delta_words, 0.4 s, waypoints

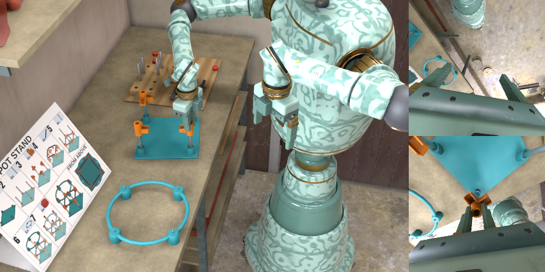R -86 1092 1302, 0 100 0, 48 0 88, 21. L 141 848 978, 0 100 0, 57 0 -82, 110. Base. Camera 1228, -2 66 75, 100 4 0

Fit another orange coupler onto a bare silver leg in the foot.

R right 1 down 8 near 1 ccw 2 close 21 L right 0 B500500500
